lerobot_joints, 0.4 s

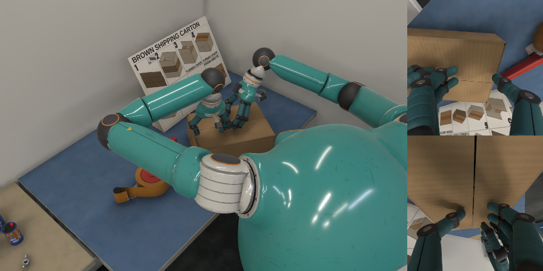R joints 71 26 -45 82 85 -85 -122, 466 56 944, -13 49 -86, -99 -8 11, 39, tips 0 -26 144, 12 29 146, -12 30 147. L joints 74 55 -57 119 73 -92 -14, 433 139 954, 22 -4 -98, 0 100 -4, 62, tips 0 40 145, 12 -39 147, -12 -39 147. Torso joints 482. Base. Camera -433 412 1786, 70 -20 -69, -28 -96 0
{"right_j1.pos": 71.1, "right_j2.pos": 26.2, "right_j3.pos": -45.3, "right_j4.pos": 82.4, "right_j5.pos": 85.1, "right_j6.pos": -84.9, "right_j7.pos": -121.9, "right_grip.pos": 31, "right_thumb_x.pos": 0.0, "right_thumb_y.pos": -26.0, "right_thumb_z.pos": 144.4, "right_index_x.pos": 11.5, "right_index_y.pos": 29.0, "right_index_z.pos": 145.9, "right_middle_x.pos": -11.5, "right_middle_y.pos": 30.3, "right_middle_z.pos": 146.7, "left_j1.pos": 73.6, "left_j2.pos": 55.5, "left_j3.pos": -56.9, "left_j4.pos": 118.9, "left_j5.pos": 73.4, "left_j6.pos": -92.3, "left_j7.pos": -14.3, "left_grip.pos": 49, "left_thumb_x.pos": 0.0, "left_thumb_y.pos": 40.0, "left_thumb_z.pos": 145.4, "left_index_x.pos": 11.5, "left_index_y.pos": -38.8, "left_index_z.pos": 146.8, "left_middle_x.pos": -11.5, "left_middle_y.pos": -38.8, "left_middle_z.pos": 146.6, "t1.pos": 482.2, "forward.pos": 0.0, "left.pos": 0.0, "turn_left.pos": 0.0}

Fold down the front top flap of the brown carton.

{"right_j1.pos": 68.5, "right_j2.pos": 26.9, "right_j3.pos": -44.6, "right_j4.pos": 85.1, "right_j5.pos": 83.4, "right_j6.pos": -82.0, "right_j7.pos": -117.5, "right_grip.pos": 38, "right_thumb_x.pos": 0.0, "right_thumb_y.pos": -34.1, "right_thumb_z.pos": 146.2, "right_index_x.pos": 11.5, "right_index_y.pos": 32.1, "right_index_z.pos": 147.9, "right_middle_x.pos": -11.5, "right_middle_y.pos": 30.6, "right_middle_z.pos": 147.0, "left_j1.pos": 76.1, "left_j2.pos": 55.5, "left_j3.pos": -53.3, "left_j4.pos": 115.1, "left_j5.pos": 79.5, "left_j6.pos": -97.7, "left_j7.pos": 2.3, "left_grip.pos": 51, "left_thumb_x.pos": 0.0, "left_thumb_y.pos": 41.1, "left_thumb_z.pos": 145.4, "left_index_x.pos": 11.5, "left_index_y.pos": -40.2, "left_index_z.pos": 146.7, "left_middle_x.pos": -11.5, "left_middle_y.pos": -40.2, "left_middle_z.pos": 146.6, "t1.pos": 481.6, "forward.pos": 0.0, "left.pos": 0.1, "turn_left.pos": 0.0}
